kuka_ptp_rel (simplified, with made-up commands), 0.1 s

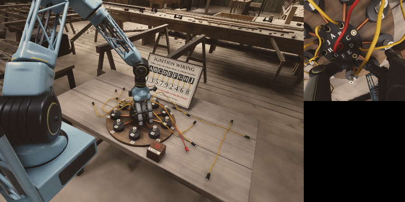R joints -35 47 -49 123 61 39 71, 590 -45 980, 0 0 -100, -62 -78 0, 7, tips 0 -17 157, 30 96 176, 0 13 160, -30 99 175. Torso joints 644. Base. Camera -124 -454 1621, 75 35 -56, 46 -88 6

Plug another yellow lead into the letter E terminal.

PTP_REL {A1 0.22, A2 0.04, A3 0.17, A4 -0.03, A5 0.03, A6 -0.10, A7 -0.11}
GRIP(0.0)
SET_torso({t1 -1.1})
